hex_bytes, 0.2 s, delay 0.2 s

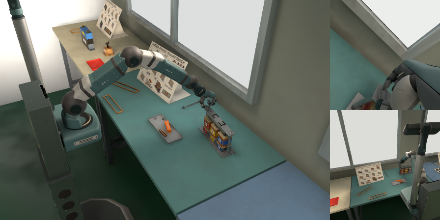R 242 993 1390, 7 100 -2, 92 -6 38, 2, tips 17 35 106, 18 58 108, 6 44 66. Base. Camera 1994, 0 59 81, 100 1 0

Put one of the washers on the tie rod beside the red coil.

801800829800800800FFF800800800800800800800800800800800800
